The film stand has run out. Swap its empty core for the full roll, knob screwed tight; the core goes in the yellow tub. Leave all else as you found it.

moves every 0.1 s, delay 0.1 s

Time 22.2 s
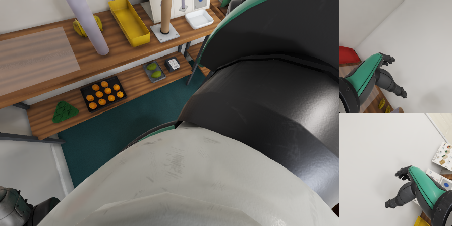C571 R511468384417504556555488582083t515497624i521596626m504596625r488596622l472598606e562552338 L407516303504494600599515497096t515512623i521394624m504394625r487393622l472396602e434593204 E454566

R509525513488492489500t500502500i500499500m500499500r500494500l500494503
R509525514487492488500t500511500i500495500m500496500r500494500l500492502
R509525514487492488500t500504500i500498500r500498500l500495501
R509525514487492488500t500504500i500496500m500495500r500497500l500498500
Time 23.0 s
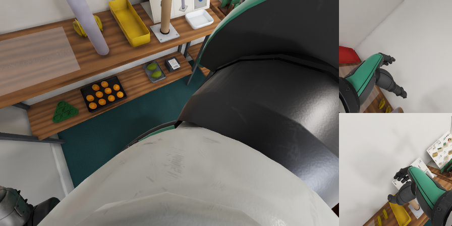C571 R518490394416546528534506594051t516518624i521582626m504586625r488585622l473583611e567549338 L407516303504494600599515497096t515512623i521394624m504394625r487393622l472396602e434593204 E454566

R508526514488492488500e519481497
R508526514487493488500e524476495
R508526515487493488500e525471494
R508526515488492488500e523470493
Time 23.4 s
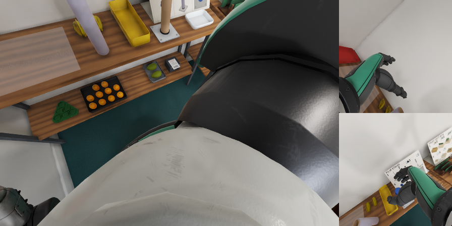C571 R521501399423563509526518595059t515510624i521584626m504585625r488585622l473583611e573543337 L407516303504494600599515497096t515512623i521394624m504394625r487393622l472396602e434593204 E454566

R508526515488492488500
R508525514488493489500
R507523513489494490500
R504518510492495492500
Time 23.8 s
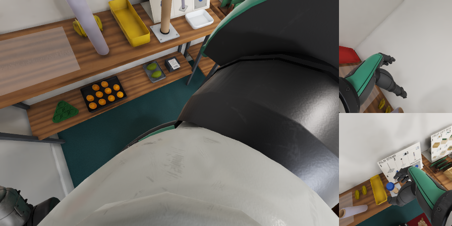C571 R525511405434574489519531593059t515510624i521584626m504584625r488585622l473583611e578532336 L407516303504494600599515497096t515512623i521394624m504394625r487393622l472396602e433593204 E454566

R501512506495497494500
R500507502
hold
hold
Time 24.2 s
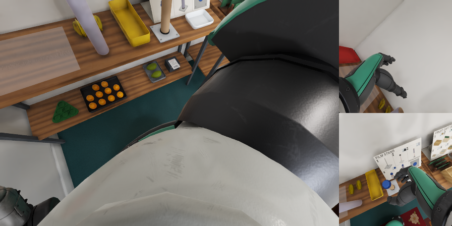C571 R526515407440578481518536591059t515510624i521584626m504584625r488585622l473583611e573531338 L407516303504494600599515497096t515512623i521394624m504394625r487393622l472396602e434593204 E454566

R501501499500500500500
hold
B502500498
B507499492
B515498483
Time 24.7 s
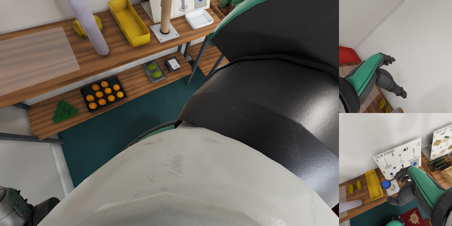C571 R526515407440578481518536591059t515510624i521584626m504584625r488585622l473583611e573531338 L407516303504494600599515497096t515512623i521394624m504394625r487393622l472396602e433593204 E454566

B522497473
R498503503 B529496465
B534495459
B538494455
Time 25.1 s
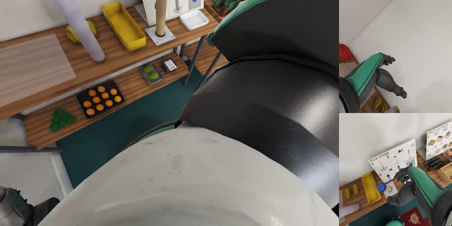C571 R526515407440578481518536591059t515510624i521584626m504584625r488585622l473583611e573531339 L407516303503494600599515497096t515512623i521394624m504394625r487393622l472396602e433593204 E454566

B540494453
B540494452
B539494454
B535494457
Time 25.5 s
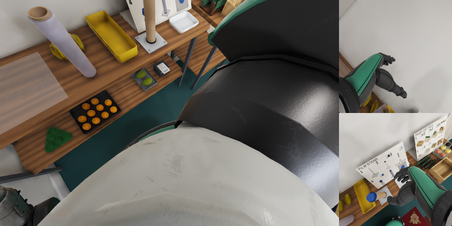C571 R526515407440578481518536591059t515510624i521584626m504584625r488585622l473583611e573531338 L407516303504494600599515497096t515512623i521394624m504394625r487393622l472396602e433593204 E454566

B529495463
B521498473
B515499482
B508499490
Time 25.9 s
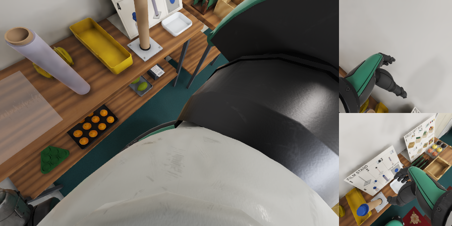C571 R528514405441578481519536591059t515510624i521584626m504584625r488585622l473583611e580529334 L410516301504494600599514497096t515512623i521394624m504394625r487393622l472396602e438591200 E454566

B503495497
R498505500 B502488500
B503478501
B503469501
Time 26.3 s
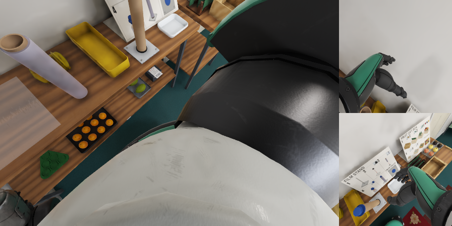C571 R529514404440578481518536591059t515510624i521584626m504584625r488585622l473583611e579529335 L410515301504494600599515497096t515512623i521394624m504394625r487393622l472396602e437592202 E454566

B502460501
R506505501 B502453500
B502446500
B502443500
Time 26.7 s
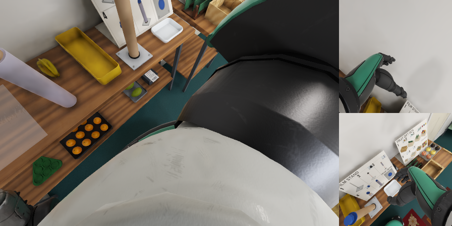C571 R529514404440578481518536591059t515510624i521584626m504584625r488585622l473583611e579529335 L410515301504494600599515497096t515512623i521394624m504394625r487393622l472396602e437592201 E454566

B502441501
B503441500
B503442500
B503446500
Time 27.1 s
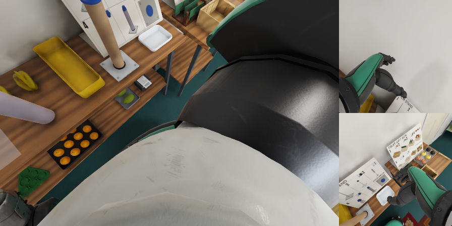C571 R529514404440578481518536591059t515510624i521584626m504584625r488585622l473583611e579529334 L410515301504494600599515497096t515512623i521394624m504394625r487393622l472396602e436592201 E454566

B502451501
B502458500
B501467500
B501477500
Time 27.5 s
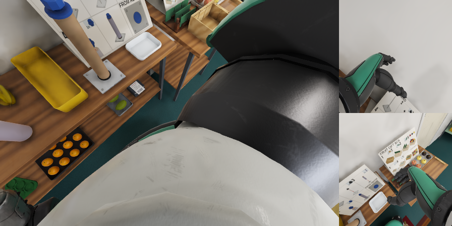C571 R529514404440578481518536591059t515510624i521584626m504584625r488585622l473583611e578529334 L410515301504494600599515497096t515512623i521394624m504394625r487393622l472396602e436592201 E454566

R499501495 B501487500
hold
hold
hold
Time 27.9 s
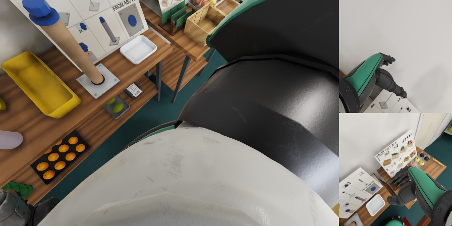C571 R529514404440578481518536591059t515510624i521584626m504584625r488585622l473583611e579529334 L410515301504494600599515497096t515512623i521394624m504394625r487393622l472396602e436592201 E454566

hold
hold
hold
hold
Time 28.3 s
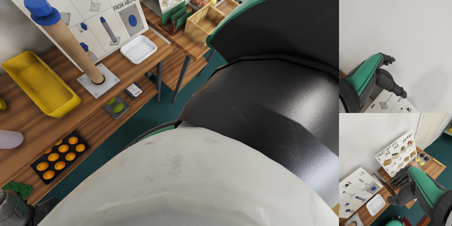C571 R529514404440578481518536591059t515510624i521584626m504584625r488585622l473583611e579529334 L410515301504494600599515497096t515512623i521394624m504394625r487393622l472396602e436592201 E454566

hold
R501502497 E508496
E530485
E563468
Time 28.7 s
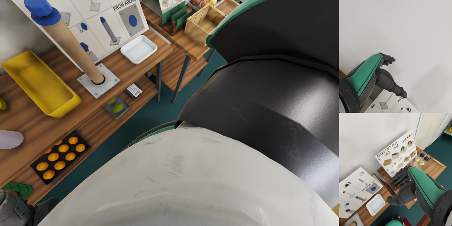C571 R530514404440578482519536591059t515510624i521584626m504584625r488585622l473583611e579529334 L410515301504494600599515497096t515512623i521394624m504394625r487393622l472396602e436592202 E454566

E598450
E624436
E637429
E634430
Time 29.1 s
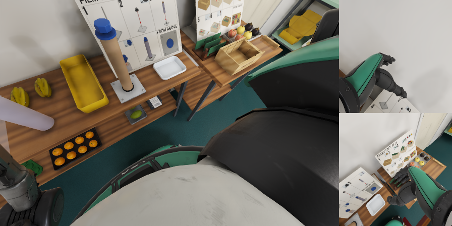C564 R582516384437578501547536581059t515510624i521584626m504584625r488585622l473583611e607531302 L436517324535494593593515466096t515512623i521394624m504394625r487393622l472396602e430594221 E473556

E616440
E584456
hold
hold
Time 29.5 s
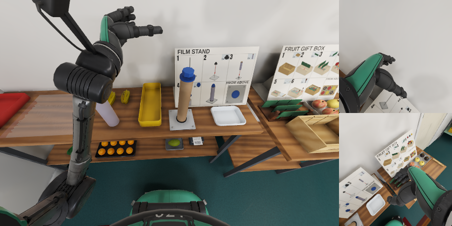C550 R646521324446578531580536549059t515510624i521584626m504584625r488585622l473583611e629536239 L489522341576494565565515426096t515512623i521394624m504394625r487393622l472396602e434599254 E502541

hold
hold
hold
hold
hold
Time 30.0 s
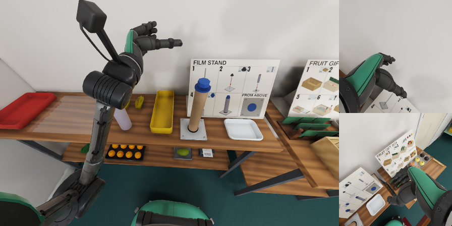C548 R653522312448578535583536543059t515510624i521584626m504584625r488585622l473583611e629537229 L498523341580494559559515421096t515512623i521394624m504394625r487393622l472396602e437600258 E506539

R493503498500499499500e499500505 L501506497500502500500t500495501i500505501m500505500r500505500l500503502
R485504500500497498500e500499501 L504513495499504500500t500490501i500510501m500511500r500511500l500508504
R471506502500493495500e500502499 L508524491497509500500t500492501i500507501m500512500r500512500l500509504
R460507504500490494500e499506503 L512533488496512500500t500494500i500505500m500505500r500505500l500502501
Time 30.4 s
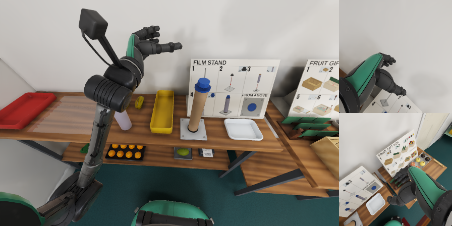C548 R649522313449579533583534545059t515510624i521584626m504584625r488585622l473583611e630536227 L499526340583495556556514419087t515504624i521403626m504402625r488401622l472401605e435600256 E506539

R451508506500489492500 L515541486496515500500t500497500i500501500r500503500l500501501
R448507507500488492500 L517545486496516500500t500488501i500507501m500502500l500501501
R446508507500487492500 L517546486496517500500t500499500i500499500m500501500l501502501
R446508508500487492500 L516547488495516500500t500492500i500503500m500503500l500502501e468490492
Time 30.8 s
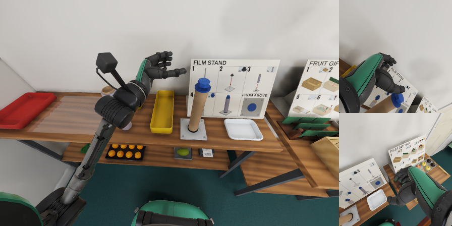C548 R629525316454585525578525558059t515510624i521584626m504584625r488585622l473583611e630537225 L506543334592497538538509408074t515496625i521407626m504406625r488406622l472404607e426602246 E506539

R446508508500487492500 L513548490496514501500t500504499i500499499m500501500l500501500
R446506508500487492500e492506532 L511549493496512501500
R447506508500487492500e492502530 L510549495497511500500m500499500
R447507508500487491500e490501533 L508549498497510500500
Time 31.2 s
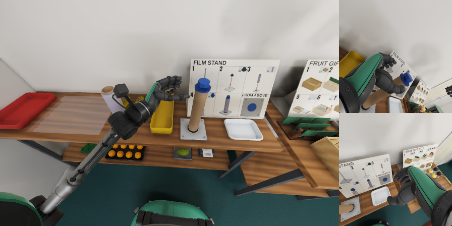C548 R608528320460590517569517571059t515510624i521584626m504584625r488585622l473583611e628540232 L512562331598499520520504402076t515498624i521407625m504407625r488406622l473408608e415599240 E506539

R446508508500487491500e489500533 L506550501498508500500
R446507509500488492500e487499535 L504550504498506501500
R446506508500488492500e486495534 L502548505499505501500
R446507508499487492500e482495538 L501544505499504501500
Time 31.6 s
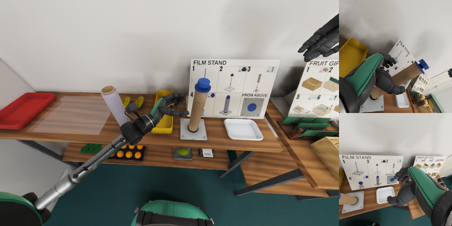C548 R587531324470595510557510582059t515510624i521584626m504584625r488585622l473583611e625539242 L514582331600500510510501400078t515499624i521407625m504406625r488406622l473409608e409595241 E506539

R446507508500487492500e480491537 L500533504499502500500
R446508508500487492500e479491535 L500522501499501500500
R447508508500488492500e478487533 L500511499
R446507507500488491500e473487535
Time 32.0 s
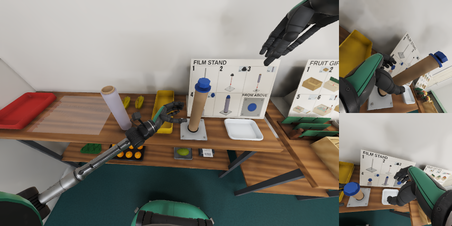C548 R565534328480598504542504591059t515510624i521584626m504584625r488585622l473583611e619535255 L514594333600500506506500400078t515499624i521407625m504406625r488406622l473409608e407593244 E506539

R446508508500487491500
R446510508500487492500e468490533
R449516507499487492500e470491528
R454518506500488492500e472494524
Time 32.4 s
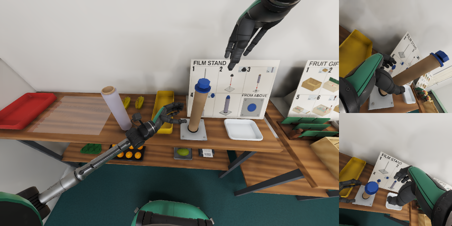C548 R544538332492600501525501597059t515510624i521584626m504584625r488585622l473583611e609530267 L514594333600500506506500400078t515499624i521407625m504406625r488406622l473409608e408593245 E506539

R465517504500490494500e476500519
R477513503500494496500
R489507500500497498500
R496503499
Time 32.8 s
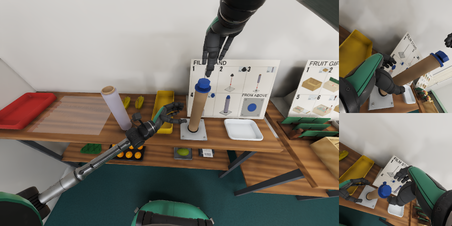C548 R531544334500600500514500599059t515510624i521584626m504584625r488585622l473583611e600528275 L514594333600500506506500400078t515499624i521407625m504406625r488406622l473409608e408593245 E506539

hold
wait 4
R500501497 L501500497
hold
L501500497
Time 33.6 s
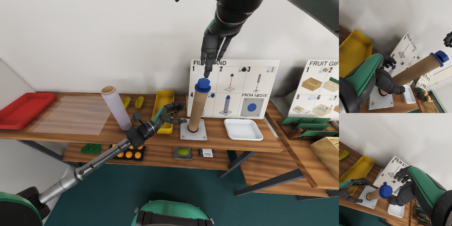C548 R531544334500600500513500599059t515510624i521584626m504584625r488585622l473583611e599528275 L514594333600500506506500400078t515499624i521407625m504406625r488406622l473409608e407593244 E506539

R500500498
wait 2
R500505498t500501500r500497500l499502498
R500510497t500507500i500497500m500498500l499500498
R500518496t500502500i500498500r500498500l499504499 L500501498
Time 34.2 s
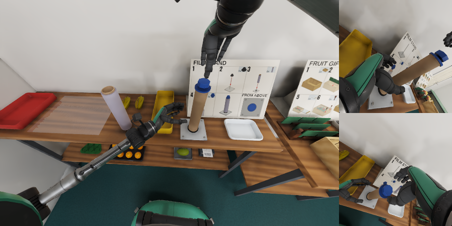C548 R531545333500600500513500599059t515510624i521584626m504584625r488584622l473585611e599528275 L515594333600500506506500400078t515499624i521407625m504406625r488406622l473409608e408594244 E506539

R500523496t500505500i500498500l500500499
R501524496t500499500i500499500m500498500
R501522496t500502500i500498500m500497500r500497500l500499500
R500516497t500507500i500492500m500492500r500492500l500496500
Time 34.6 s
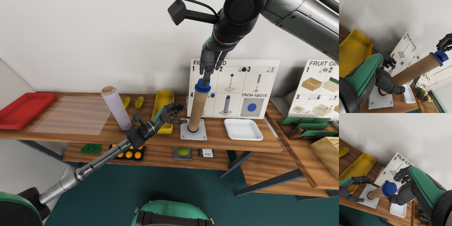C548 R531553332500600500513500599053t515514624i521582626m504582625r488582622l473584609e601533274 L515594333600500506506500400078t515499624i521407625m504406625r488406622l473409608e408594244 E506539

R500510498t500511500i500488500m500488500r500488500l500490500
R500505498t500511500i500488500m500488500r500488500l500489500
R500503498500499500500t500500499i500499499m500500499r500497500l500494500
Rt501508497i500495498m500499498
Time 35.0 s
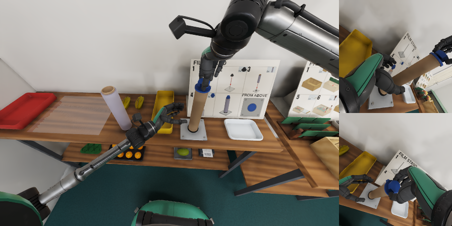C548 R531557332500600500513500599036t515523625i521574626m504574626r488570622l473575609e602535273 L515594333600500506506500400078t515499624i521407625m504406625r488406622l473409608e408594244 E506539

R499502496500498500500t502521494i499489497m500496498
R499501497500492500500t502527492i499484497m500493498
R499501498500484500500t502524493m500492498
R500501498499474500500t502526491i500480495m501488497r500496500l500496500e512505490
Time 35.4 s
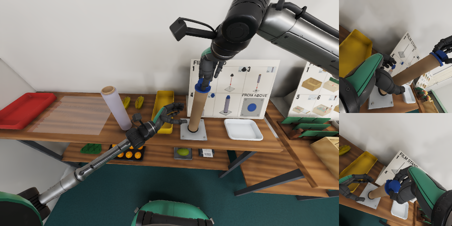C548 R531557332500600501508499600034t516526623i521575625m504575625r488571622l473573609e603535272 L515594333600500506506500400078t515499624i521407625m504406625r488406622l473409608e408594244 E506539

R500501498499467500500t502527491i500479495
R499501498500464500500
R499501498500464500500
R499501498500469501500
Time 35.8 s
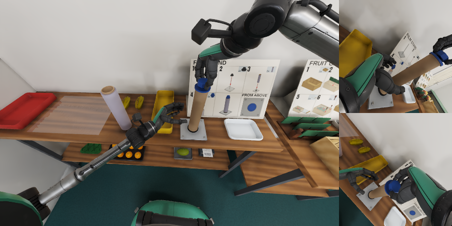C548 R531557332501600500468500595033t515525624i521574625m504574625r488568622l473570609e609537267 L515594333600500506506500400078t515499624i521407625m504406625r488406622l473409608e407594244 E506539

R498501499500477501500t503522493i499486497m500491498
R498501499500487500500t501508498i500495499m500497499
R498501498500494500500t501500500i500501500m500501500r500501500l500501500
Rt500499500i500502500m500502500r500502500l500502500
